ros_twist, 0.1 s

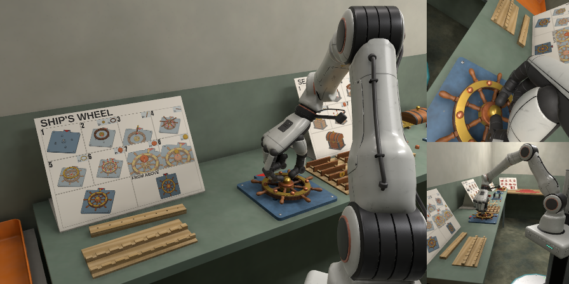R 331 -447 45, -6 -7 -100, 71 70 -9, 8, tips 22 44 156, 26 83 157, 9 63 99, -14 59 88, -31 58 79. Base. Camera 81 583 603, 39 -84 -38, -91 -42 -1

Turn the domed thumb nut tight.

twist: {linear: {x: 0.000, y: 0.000, z: 0.000}, angular: {x: 0.00, y: 0.00, z: 0.00}}
gripper: {position: 0.012}
thumb: {thumb_x: 0.002, thumb_y: -0.031, thumb_z: 0.000}
index: {index_x: 0.000, index_y: 0.030, index_z: 0.001}
middle: {middle_x: 0.000, middle_y: 0.000, middle_z: 0.000}
ring: {ring_x: 0.000, ring_y: 0.000, ring_z: 0.000}
little: {little_x: 0.000, little_y: 0.000, little_z: 0.000}
cmd_vel: {linear: {x: 0.000, y: 0.000}, angular: {z: 0.00}}
